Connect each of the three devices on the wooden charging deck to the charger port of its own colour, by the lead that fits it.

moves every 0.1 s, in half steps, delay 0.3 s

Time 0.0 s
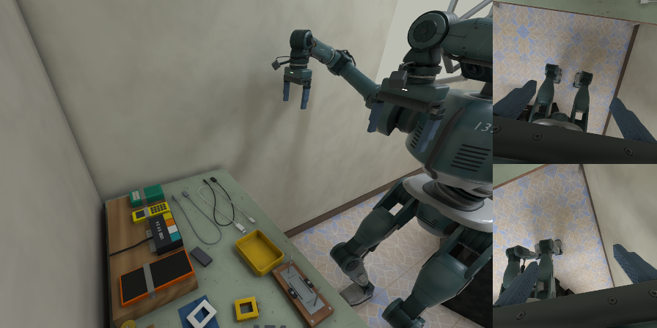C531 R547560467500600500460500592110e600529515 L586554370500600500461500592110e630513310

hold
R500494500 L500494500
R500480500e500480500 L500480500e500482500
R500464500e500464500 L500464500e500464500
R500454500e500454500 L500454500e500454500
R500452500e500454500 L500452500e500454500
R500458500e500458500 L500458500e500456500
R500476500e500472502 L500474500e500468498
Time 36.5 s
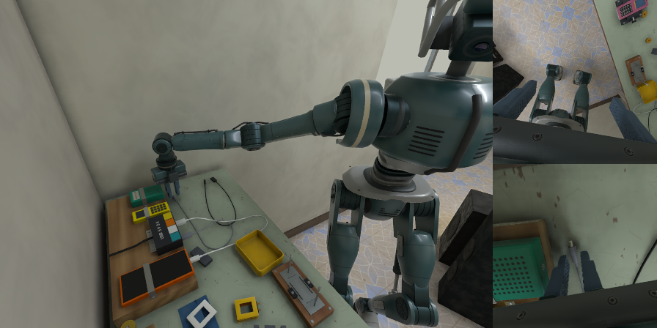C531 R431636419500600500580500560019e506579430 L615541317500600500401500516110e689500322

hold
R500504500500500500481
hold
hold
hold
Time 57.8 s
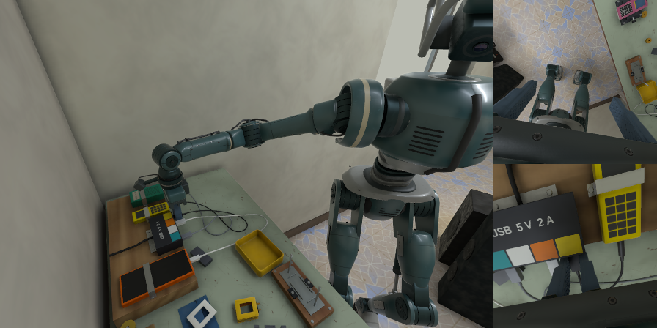C531 R446628383499600499450501587015e505576431 L615541317500600500401500516110e689500322

R500498500
R500484500
R500470500
R500458502
R500454502500500500540
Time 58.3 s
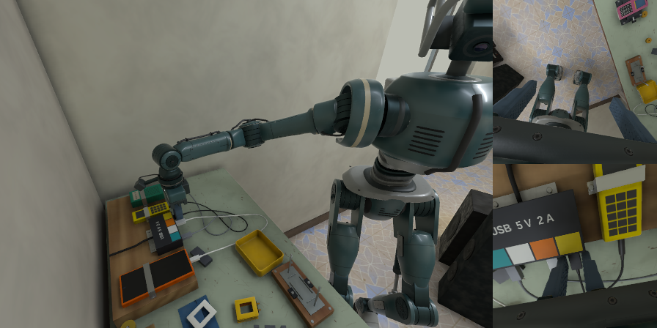C531 R446627383500600499450501587022e505576431 L615541317500600500401500516110e689500322

R504448503500500500540
R509446505500500500540
R511446508500500500540
R513446508500500500540
R515444508500500500540
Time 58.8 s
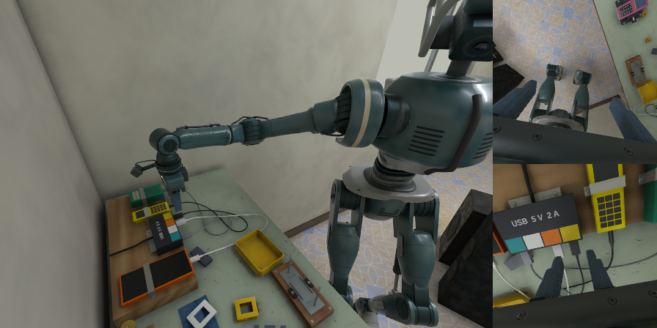C531 R447613384499600498450501587044e505574431 L615541317500600500401500516110e689500322

R517444508500500498540
R513452506502500498539e497486504
R509464505
R506480503500500500500
hold
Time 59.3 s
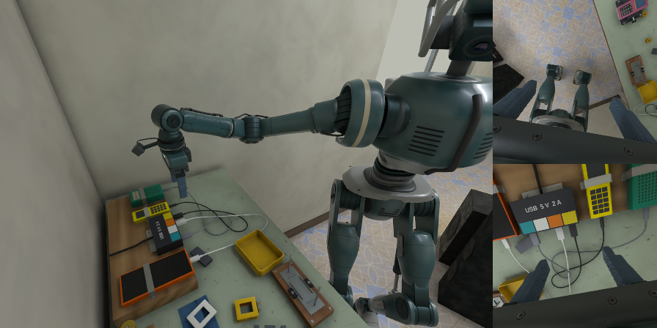C531 R451600386500600498450501587084e505573432 L615541317500600500401500516110e689500322

hold
hold
hold
hold
hold
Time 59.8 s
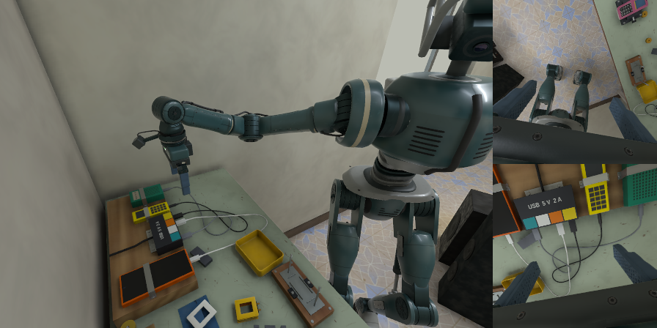C531 R452596386500600498450501587110e504571432 L615541317500600500401500516110e689500322

hold
hold
hold
hold
hold
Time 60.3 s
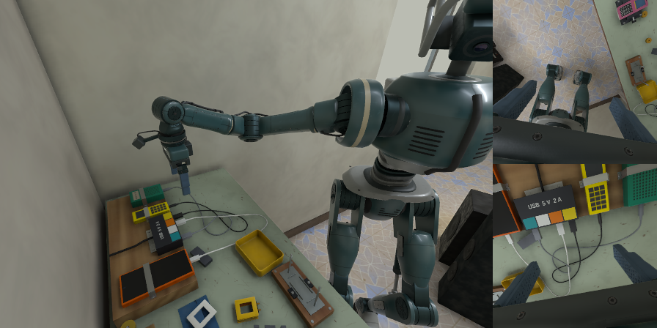C531 R452596386500600499450501587110e504571432 L615541317500600500401500516110e689500322

done
